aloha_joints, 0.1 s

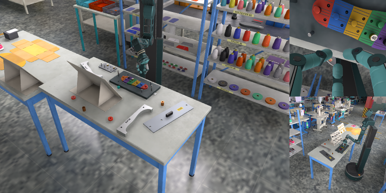R joints 15 0 117 36 -95 128, 403 -16 125, 0 1 -100, -67 -75 -1, 23, tips 0 -20 152, 17 10 152, -17 10 153. Torso joints 822. Base. Camera 2080 200 1204, -78 -10 -62, -11 99 -1
[0.255, 0.002, 2.049, 0.626, -1.660, 2.232, 0.15, 0.000, -0.020, 0.152, 0.017, 0.010, 0.152, -0.017, 0.010, 0.153, 0.822, 0.000, 0.000, 0.000]

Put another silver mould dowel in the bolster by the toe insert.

[0.449, -0.051, 2.109, 0.628, -1.678, 2.225, 0.15, 0.000, -0.020, 0.152, 0.017, 0.009, 0.152, -0.017, 0.010, 0.153, 0.822, 0.000, 0.000, 0.000]
